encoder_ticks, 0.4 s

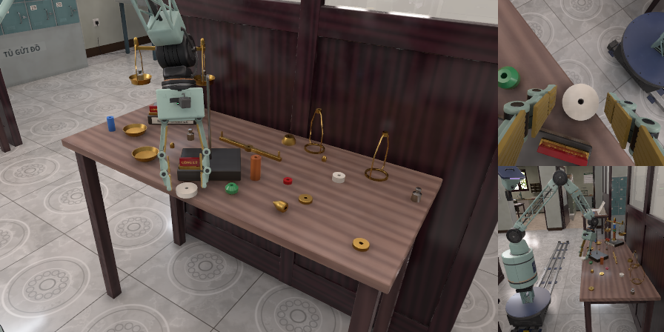R joints 3 42 110 -20 51 157, 644 -117 796, -35 -25 -91, -59 81 0, 78. Torso joints 11. Base. Camera -106 -638 1365, 79 35 -50, 42 -91 2
2078,2524,3295,1821,2624,3836,78,11,0,0,2048

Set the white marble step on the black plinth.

2077,2526,3297,1819,2616,3839,78,11,0,0,2048
